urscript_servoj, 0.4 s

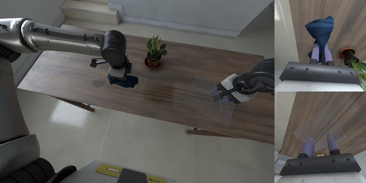R joints 119 64 -121 121 -82 80 -82, 429 -321 156, 0 0 -100, 71 70 0, 40. L joints 106 38 -104 120 99 -80 -11, 434 129 162, 0 0 -100, 100 -1 0, 11. Torso joints 308. Base. Camera 215 11 571, 35 7 -93, 20 -98 0
servoj([2.0782, 1.1207, -2.1148, 2.1205, -1.4306, 1.3898, -1.4239]) # right
rq_move(146) # right
servoj([1.8535, 0.6584, -1.8216, 2.0870, 1.7254, -1.3936, -0.1950]) # left
rq_move(225) # left
set_torso([0.308])
set_base([0.000, 0.000, 0.0000])

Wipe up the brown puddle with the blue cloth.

servoj([2.0786, 1.1211, -2.1150, 2.1195, -1.4309, 1.3906, -1.4253]) # right
servoj([1.8422, 0.6180, -1.8148, 2.0615, 1.7325, -1.3902, -0.1717]) # left
rq_move(236) # left
set_base([0.000, 0.000, 0.0001])
